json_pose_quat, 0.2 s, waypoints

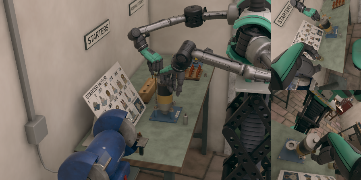R 456 -5 242, 0 0 -100, -98 22 0, 6, tips 15 31 124, 15 62 125, 6 44 74, -10 41 66, -22 39 59. L 273 370 343, 0 -1 -100, -64 77 -1, 24, tips 15 -27 124, 23 -67 125, 6 -66 125, -10 -41 66, -21 -39 60. Base. Camera 5 1592 956, 30 -85 -44, -95 -31 -5
{"right": {"position": [0.456, -0.005, 0.242], "rotation": [0.000, 0.625, -0.781, 0.003], "gripper": 0.006, "thumb": [0.015, 0.031, 0.124], "index": [0.015, 0.062, 0.125], "middle": [0.006, 0.044, 0.074], "ring": [-0.010, 0.041, 0.066], "little": [-0.022, 0.039, 0.059]}, "left": {"position": [0.273, 0.370, 0.343], "rotation": [0.000, -0.342, 0.940, -0.003], "gripper": 0.024, "thumb": [0.015, -0.027, 0.124], "index": [0.023, -0.067, 0.125], "middle": [0.006, -0.066, 0.125], "ring": [-0.010, -0.041, 0.066], "little": [-0.021, -0.039, 0.060]}, "base": [0.000, 0.000, 0.000]}

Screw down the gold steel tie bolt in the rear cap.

{"right": {"position": [0.456, -0.004, 0.242], "gripper": 0.001, "thumb": [0.015, 0.035, 0.124], "index": [0.015, 0.058, 0.125], "middle": [0.006, 0.043, 0.074], "little": [-0.021, 0.040, 0.059]}, "left": {"gripper": 0.025, "middle": [0.006, -0.067, 0.125]}}
